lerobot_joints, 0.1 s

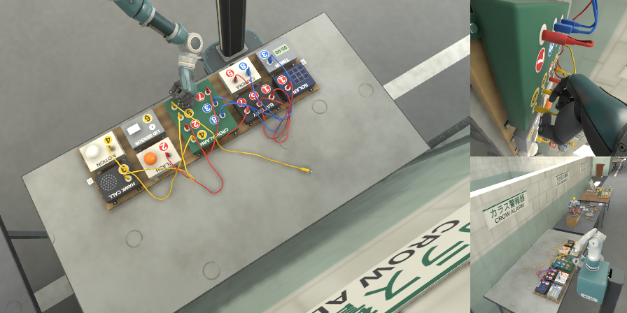R joints 42 87 -103 118 156 74 -115, 342 -508 62, 10 -86 -50, 99 13 -2, 12, tips 17 28 106, 17 66 108, 7 44 74, -10 39 64, -21 39 59. Torso joints 790. Base. Camera 869 -568 1187, -20 12 -97, 52 86 0
{"j1.pos": 42.0, "j2.pos": 86.9, "j3.pos": -102.8, "j4.pos": 117.7, "j5.pos": 156.4, "j6.pos": 74.0, "j7.pos": -114.9, "grip.pos": 12, "thumb_x.pos": 17.1, "thumb_y.pos": 28.4, "thumb_z.pos": 106.3, "index_x.pos": 17.4, "index_y.pos": 66.1, "index_z.pos": 107.9, "middle_x.pos": 6.6, "middle_y.pos": 43.7, "middle_z.pos": 73.5, "ring_x.pos": -9.8, "ring_y.pos": 39.1, "ring_z.pos": 63.9, "little_x.pos": -21.3, "little_y.pos": 39.1, "little_z.pos": 58.7, "t1.pos": 790.0, "forward.pos": 0.0, "left.pos": 0.0, "turn_left.pos": 0.0}

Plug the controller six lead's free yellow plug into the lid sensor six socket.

{"j1.pos": 42.6, "j2.pos": 93.9, "j3.pos": -101.4, "j4.pos": 123.0, "j5.pos": 153.0, "j6.pos": 66.3, "j7.pos": -117.3, "grip.pos": 12, "thumb_x.pos": 17.0, "thumb_y.pos": 28.0, "thumb_z.pos": 106.3, "index_x.pos": 17.4, "index_y.pos": 66.2, "index_z.pos": 107.8, "middle_x.pos": 6.6, "middle_y.pos": 43.8, "middle_z.pos": 73.8, "ring_x.pos": -9.8, "ring_y.pos": 40.1, "ring_z.pos": 64.9, "little_x.pos": -21.3, "little_y.pos": 39.1, "little_z.pos": 59.7, "t1.pos": 790.1, "forward.pos": 0.0, "left.pos": 0.0, "turn_left.pos": 0.0}
